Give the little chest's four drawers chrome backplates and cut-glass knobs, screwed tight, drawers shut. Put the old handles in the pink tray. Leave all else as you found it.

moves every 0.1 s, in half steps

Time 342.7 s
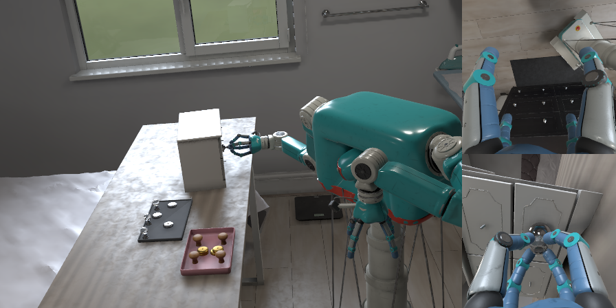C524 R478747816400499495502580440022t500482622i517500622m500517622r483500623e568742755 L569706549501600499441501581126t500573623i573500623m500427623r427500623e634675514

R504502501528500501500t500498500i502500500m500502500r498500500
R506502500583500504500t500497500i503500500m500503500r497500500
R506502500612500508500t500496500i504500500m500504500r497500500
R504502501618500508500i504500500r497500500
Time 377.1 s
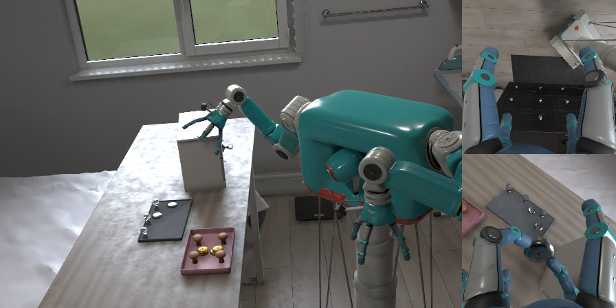C524 R454701738428565474502539592032t500478611i575500622m500524611r424500621e538724751 L570699535502600500431502572126t500573623i573500623m500427623r427500623e635668510

R568454606460522519500
R566468611460524519500
R563486616459524517500e522516484
R562500619459524517500e515516482
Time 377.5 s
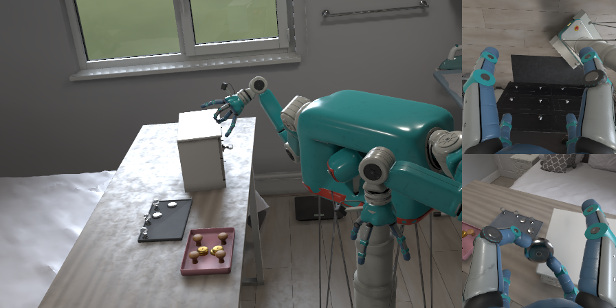C524 R467693758417547472509562578032t500478611i575500622m500524611r424500621e548727748 L570699535502600500431501572126t500573623i573500623m500427623r427500623e635668510

R555518619459524517500e511516482
R551534618459524517500e505514484
R544548616459522515500e499512485
R539558614461522515500e493510492
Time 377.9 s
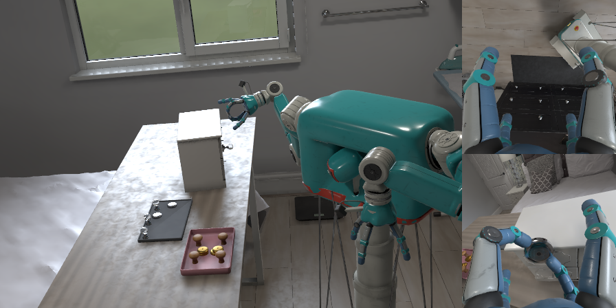C524 R479699786406525476510586549032t500478611i575500622m500524611r424500621e551729746 L570699535502600500431501572126t500573623i573500623m500427623r427500623e635668510

R531568610461524517500e487508494
R525576603463524516500e482504497
R520578594467520515500
R516572581471518514500
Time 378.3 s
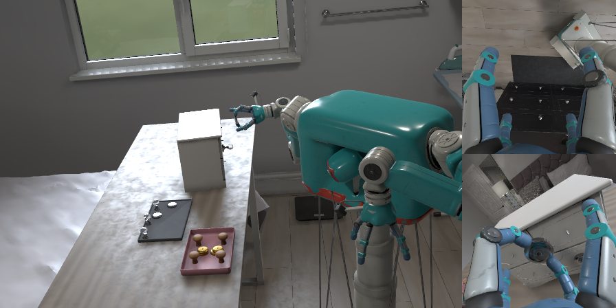C524 R484712806401509486505597526032t500478611i575500622m500524611r424500621e549728748 L570699535502600500431501572126t500573623i573500623m500427623r427500623e635668510

R509554560476514510500
R507536540485510505500
R505518522492506502500
R502506508498502501500
